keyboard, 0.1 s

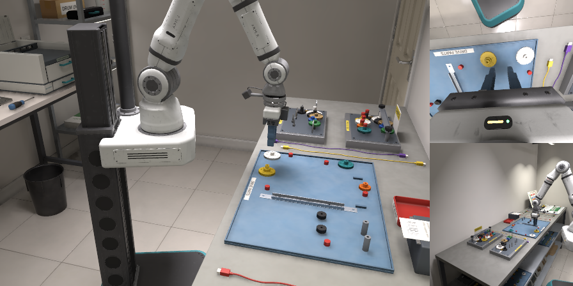R 179 512 1128, 0 100 0, 28 0 96, 27. Base. Camera 615, 0 42 91, 100 0 0

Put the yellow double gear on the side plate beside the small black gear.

> a4 f8 s10
